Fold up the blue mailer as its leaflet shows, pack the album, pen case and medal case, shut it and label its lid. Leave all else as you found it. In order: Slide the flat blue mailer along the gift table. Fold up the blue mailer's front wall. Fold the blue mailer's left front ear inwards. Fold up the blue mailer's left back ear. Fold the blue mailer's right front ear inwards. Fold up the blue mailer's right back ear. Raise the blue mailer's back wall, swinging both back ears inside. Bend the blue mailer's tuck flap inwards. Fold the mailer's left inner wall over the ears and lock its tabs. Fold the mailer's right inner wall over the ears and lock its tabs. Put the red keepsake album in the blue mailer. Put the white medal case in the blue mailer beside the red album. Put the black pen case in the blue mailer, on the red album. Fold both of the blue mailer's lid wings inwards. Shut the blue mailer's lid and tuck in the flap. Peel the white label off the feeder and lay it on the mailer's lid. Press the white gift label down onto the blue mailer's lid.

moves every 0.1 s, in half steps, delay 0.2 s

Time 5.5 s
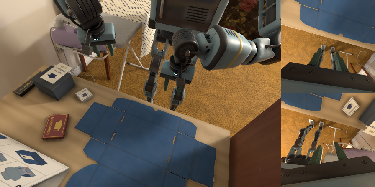C550 R469591371509592539402514490034e430540419 L535616345503600501406503533035e610564355

R520484467532486483500e571464426 L488526402493502505500
R524486452522488479500e581462427 L485524399491502508500
R529494436508490478500e593468431 L485524399488502511500
R528516422487486481500e591488446 L483520398487502515500
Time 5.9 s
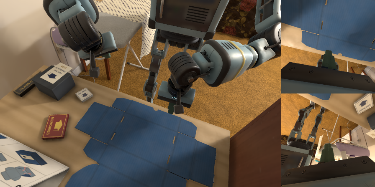C550 R472588365512575565406531482000e444532402 L532621324503600499406503535000e602559353

R526542415470482486500e581508461 L485520399485502519500
R519566417459478493500e563520474 L489522400481502523500
R514578421453474495500e543522486 L491520404479502522500
R509580420450472498500e527520496 L495510437486502514500
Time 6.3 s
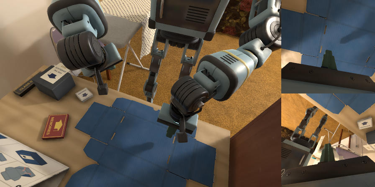C550 R478591349516577562414542470000e464530390 L529626302493599491407496536000e593556354

R505584419448470501500e517524498
R506584420446466502500e505526504
R509576417445464501500e498524506
R515570419445462501500e492524509
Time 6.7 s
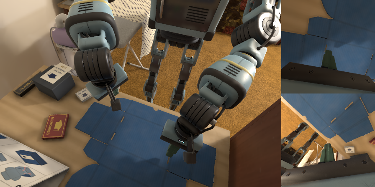C550 R481608333507593535424528441000e472534387 L529629289482597483408490537000e587554355

R520564423445462501500e488526511
R522554423445460501500
R523550431449462502500
R517534457467476502500
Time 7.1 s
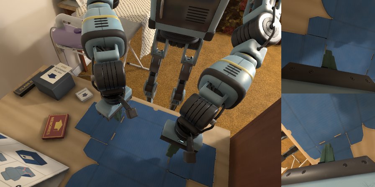C550 R484622315502600497445498417000e472539389 L529629289482597482408490537000e587554355

hold
R500502497496500499500
hold
hold
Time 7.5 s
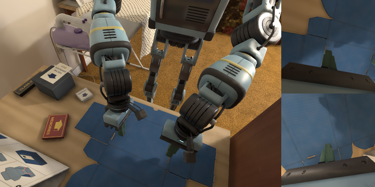C550 R488629306503597474461477411000e473544390 L528629289482597482408490538000e587554355

hold
hold
R495522509 L495516506
R493544518 L491532511499500502500
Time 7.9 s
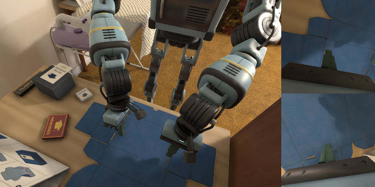C550 R487629306503596473460477411000e472544390 L528629289482597482408490537000e587554355

R493550515 L491538508
R496538505 L497530500
R502520501 L498516499
hold
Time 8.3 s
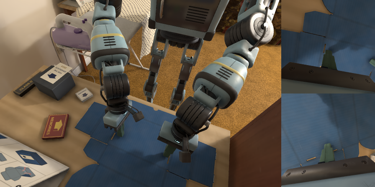C550 R486637309503596473460477411000e473548391 L527635291482597482408489538000e583556357

R502514501501500498500
hold
hold
R507514511 L505512509
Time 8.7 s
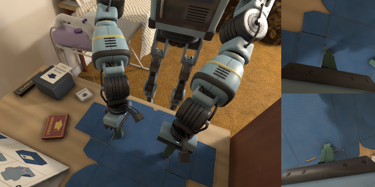C550 R486637309503596473460476411000e475550392 L527636291481596481408489538000e578554359

R512516523 L511516522
R516518537 L516518537
R521518551e453486510 L522520552
R524518562e451482512 L526520563
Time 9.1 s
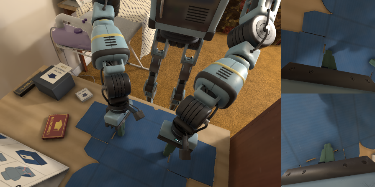C550 R487637310503596472460475412000e471549392 L528635292481596480408489538000e586557357

R528520570e456484513 L530522571
R531520572e460488514 L531522572
R531520575 L531522575507500498500
R531520575 L533522576
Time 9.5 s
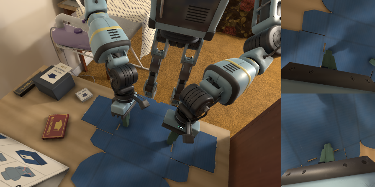C550 R491637321503596471460474412000e461544395 L532635303481596479408490538000e603564356

R530520574 L531522572
R528520570 L530522571
R526520568 L530522571
R525520564506500499500e489504507 L527522564
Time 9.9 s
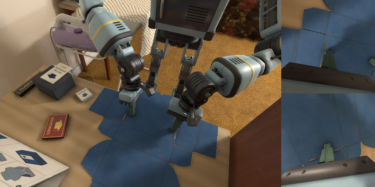C550 R497637334503596471461474412000e453540398 L537635316481596480408489538000e616568358

R521522556e493504505 L524522556
R517520542 L520522542
R511520530 L513522529
hold
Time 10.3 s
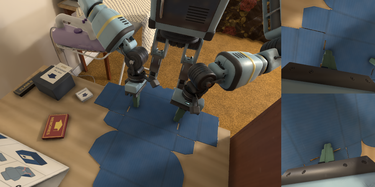C550 R501637343503596471461474412000e450539399 L541635326481596480408489538000e624571360

hold
hold
R505500512505498497500 L507484532510498485500
R511484509506498492500 L510454554512496476500
R523480488509494476500 L503450572492494494500
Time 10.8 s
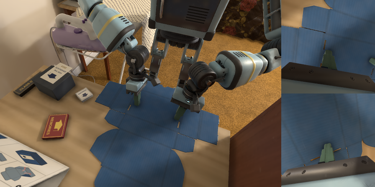C550 R501637345503596471461475412000e450539400 L542635327481596480408489538000e626571361

R537486468513492462500 L505476595473494514500
R545498462515490453500 L508500610464496525500
R546504463513490456500 L506500609461496528500e548542555
R528514476507492472500 L503500609461496528500e537544559
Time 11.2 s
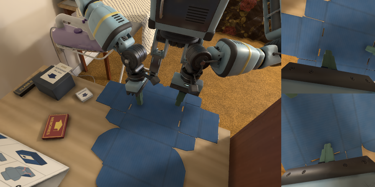C550 R506634342519596478461486409000e449539400 L543627342486596474406495534000e628573362

R511526493503496487500 L502502605461496528500e525550567
R503532503 L492522595462494531500e512554577
R502530504 L482542578463494532500e498554578
R501504498500500500510 L504490483508502494500e500488482
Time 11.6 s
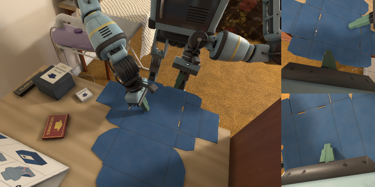C550 R512636337540591485464500407000e452547401 L544627365469579448407486534000e636582375

R500504500500500500505 Le502466450
hold
L502498494
hold
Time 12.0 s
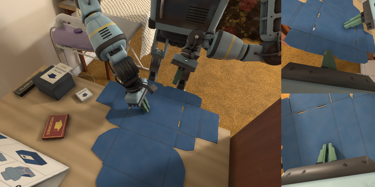C550 R511636336540590484464499407009e452547401 L544628368466575443407484534000e637585378

L499502507496500502500
R500508500 L496514536487498510500
R500512500 L490530562476494519500
R502512501 L479552557472492524500e485542563
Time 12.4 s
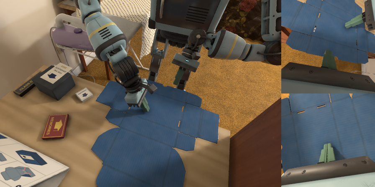C550 R511636337540590484464500407000e452548401 L544627368466576444407484534000e637584377

R500516503 L469568531475494524500e473534548
L469556487484498516500e475516518
R500516503503500500500 L475528461495500506500e482502493
L485490462e491492482
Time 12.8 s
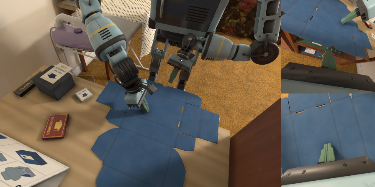C550 R511636336540590484464499407000e452548401 L540637378459558430409476534000e633592389

L492468478e500492482
L494454482e502490481
L490450474503500500500e501488477
L488448464507500498500e497482469
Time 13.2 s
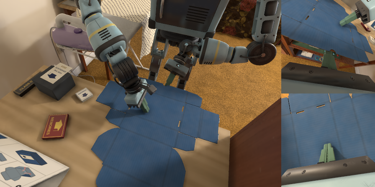C550 R511636336540590484464500407000e452548401 L536638372457556429410475534000e631592387

L486456463509502495500
L481460451512504495500
L479470447518506494500
L480482442522506492500
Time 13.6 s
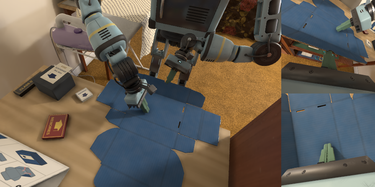C550 R511636336540590484464499407000e452548401 L534628367458560432409475534000e631589382

L480494442523506491500e485466452
L480508442526506490500
L481522448527508489500
L484532453526508490500
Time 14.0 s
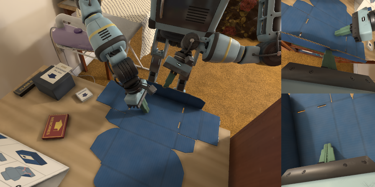C550 R511636336540590484464499407000e452548401 L530624357459572444409475534000e629583373

L488538461523506491500
L493538474516504493500
L495542481509502495500
L497542485
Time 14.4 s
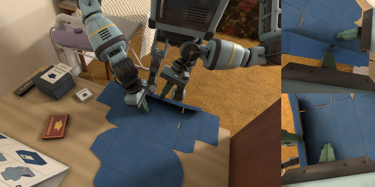C550 R511636336540590483464499407000e453548401 L527629349462584461410474534000e625578367

hold
hold
hold
hold
